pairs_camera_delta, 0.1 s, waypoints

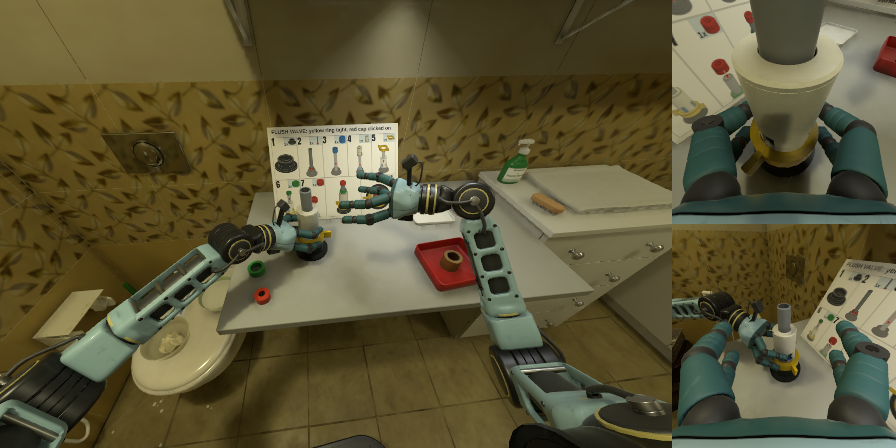R 43 -61 495, -93 -9 37, 34 -62 71, 108, tips 18 -62 131, 19 62 131, -19 62 131, -19 -62 131. L -74 17 622, 61 -9 78, 73 46 -51, 43, tips 19 31 131, 19 -28 131, -19 -43 131, -19 44 131. Base. Head -11 41. Camera 1322, 0 -75 -66

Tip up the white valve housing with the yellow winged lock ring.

R: position x=+0 y=+0 z=+0 rotation rx=-0.1 ry=+0.0 rz=+0.0 grip=-1 thumb thumb_x=+0 thumb_y=+0 thumb_z=+0 index index_x=+0 index_y=+0 index_z=+0 middle middle_x=+0 middle_y=+0 middle_z=+0 ring ring_x=+0 ring_y=+0 ring_z=+0 | L: position x=+0 y=+12 z=+11 rotation rx=-0.1 ry=+3.9 rz=+3.3 grip=-15 thumb thumb_x=+0 thumb_y=-17 thumb_z=-3 index index_x=-1 index_y=+27 index_z=-9 middle middle_x=-1 middle_y=+42 middle_z=-11 ring ring_x=-1 ring_y=-43 ring_z=-11 | base forward=+0 left=+0 turn_left=+0.0 | head pan=+0.6 tilt=+0.1
